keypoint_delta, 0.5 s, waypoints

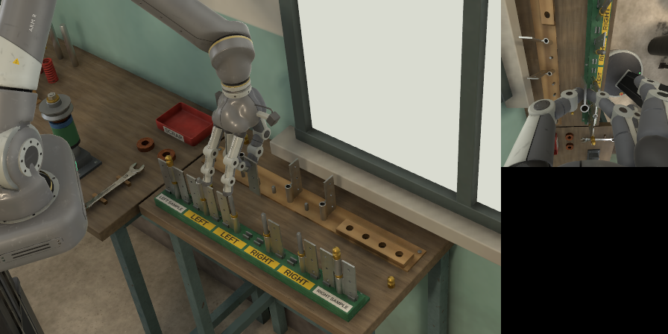R -165 1145 1342, -1 100 -8, -68 -7 -73, 0, tips 0 -12 175, 30 95 176, 0 9 177, -30 97 175. Camera 1365, -9 65 75, 99 14 0

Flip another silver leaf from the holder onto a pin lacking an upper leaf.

R455522479519498482512497476t500520490i500500500m500468482r500498500
